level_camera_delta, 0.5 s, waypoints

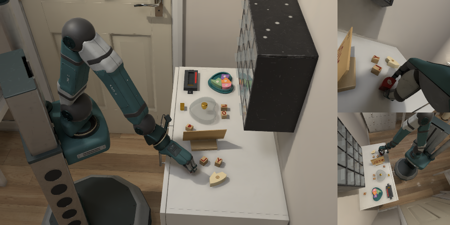R 48 1036 779, 29 95 12, 70 -13 -70, 20, tips 15 22 125, 15 70 126, 6 44 71. Base. Camera 1855, -2 70 71, 100 2 0

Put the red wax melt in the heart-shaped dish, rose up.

R500500500500501500497t500502500i500497500m500500500 B500500501
